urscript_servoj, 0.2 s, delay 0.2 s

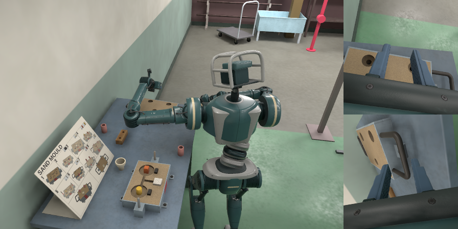R joints 78 20 -89 121 -139 50 138, 373 141 85, 33 75 -57, -23 -53 -82, 35. L joints 134 96 -120 113 -81 50 -5, 483 395 193, 74 -34 -58, -39 -92 5, 35. Torso joints 331. Base. Camera -1159 410 1067, 83 -6 -56, -7 -100 1
servoj([1.3566, 0.3406, -1.5618, 2.1064, -2.4281, 0.8647, 2.4032]) # right
rq_move(174) # right
servoj([2.3372, 1.6727, -2.0946, 1.9697, -1.4218, 0.8721, -0.0846]) # left
rq_move(173) # left
set_torso([0.331])
set_base([0.000, 0.000, 0.0000])

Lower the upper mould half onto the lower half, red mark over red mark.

servoj([1.3378, 0.3457, -1.5746, 2.1052, -2.4592, 0.8581, 2.4123]) # right
servoj([2.2641, 1.6522, -2.1665, 1.6558, -1.1156, 0.8303, -0.5118]) # left
set_base([0.000, 0.000, 0.0001])
